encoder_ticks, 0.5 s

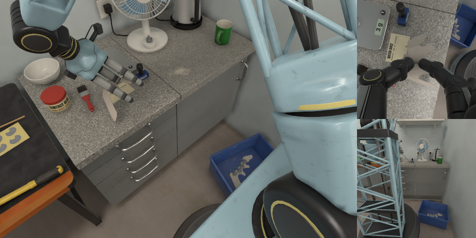R joints 16 41 38 110 -67 61 -128, 701 2 912, 12 -49 -87, -98 -18 -3, 6, tips 0 -16 176, 30 110 168, 0 13 178, -30 111 167. Torso joints 476. Camera 141 196 1406, 45 -39 -80, -67 -75 0
2232,2513,2476,3296,1291,2746,593,6,0,-16,176,30,110,168,0,13,178,-30,111,167,476

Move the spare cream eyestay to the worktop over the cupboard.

2315,2460,2420,3381,1170,2688,554,0,0,-13,175,30,109,168,0,9,176,-30,111,167,476
